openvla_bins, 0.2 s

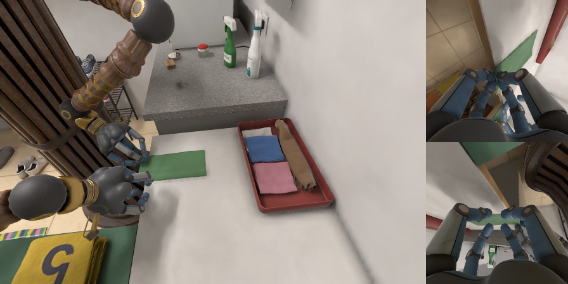R -230 146 629, 33 15 93, -51 -80 31, 35, tips 0 -29 177, 25 0 176, 0 26 175, -26 0 176. L -268 65 753, 73 62 28, 63 -78 8, 2, tips 0 11 177, 13 -3 176, 2 -11 175, -11 2 176. Base. Camera 1419, -5 -68 -74

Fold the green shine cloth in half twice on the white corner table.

118 132 130 144 137 134 58 128 126 130 131 128 130 128 131 130 125 128 130 128 128 128 124 128 130 0 128 128 128 128 128 128 128 128 128 128 128 128 128 128 128
